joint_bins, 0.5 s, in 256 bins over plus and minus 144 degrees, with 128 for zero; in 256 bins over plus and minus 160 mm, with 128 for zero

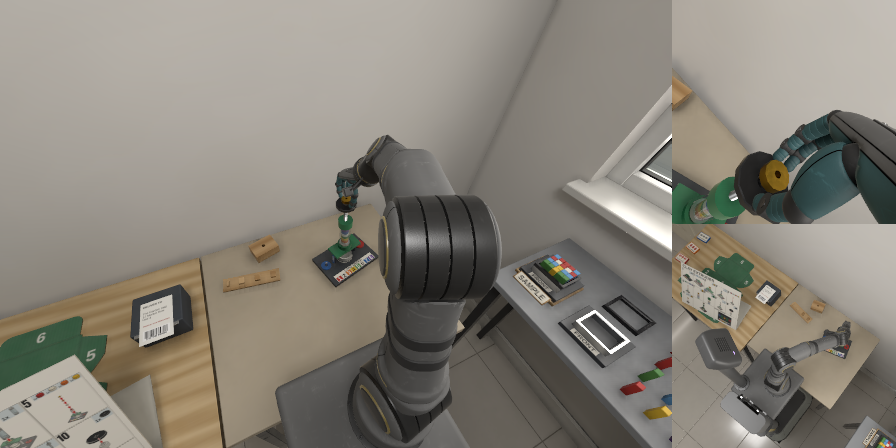R joints -8 5 -33 112 38 36 -55, 484 -112 264, 1 3 -100, 100 9 2, 33, tips 13 16 104, 18 62 106, 4 62 105. Torso joints 578. Base. Camera 11 127 749, 62 -27 -74, -40 -92 0

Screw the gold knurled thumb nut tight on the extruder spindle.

142 148 134 102 132 167 89 106 128 128 128 128 128 128 128 128 128 128 128 128 128
